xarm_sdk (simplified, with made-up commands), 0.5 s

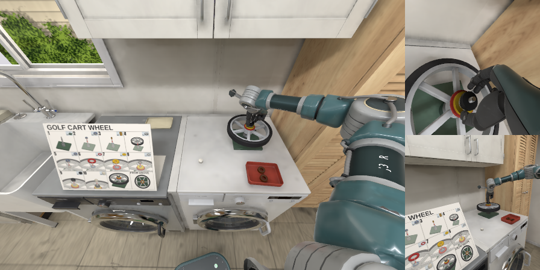R 598 -425 991, 1 -3 -100, 45 -89 3, 42, tips 15 18 124, 24 75 125, 6 76 125, -10 40 66, -21 39 59. Base. Camera 132 -27 1453, 68 -19 -71, -27 -96 0
arm.set_servo_cartesian([598.3, -424.8, 991.3, 178.3, 0.2, 26.7])
arm.set_gripper_position(375)
arm.move_thumb(15.0, 18.3, 124.2)
arm.move_index(23.8, 75.4, 125.5)
arm.move_middle(6.4, 75.8, 125.3)
arm.move_ring(-9.9, 39.9, 65.8)
arm.move_little(-21.2, 38.5, 59.1)
base.move(0.0, 0.0, 0.0)

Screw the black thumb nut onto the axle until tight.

arm.set_servo_cartesian([597.3, -424.9, 991.2, 178.2, 0.1, 43.6])
arm.set_gripper_position(371)
arm.move_thumb(15.0, 18.0, 124.2)
arm.move_index(23.6, 75.3, 125.3)
arm.move_middle(6.5, 75.7, 125.4)
arm.move_little(-20.9, 38.5, 59.3)
base.move(0.1, 0.0, 0.0)
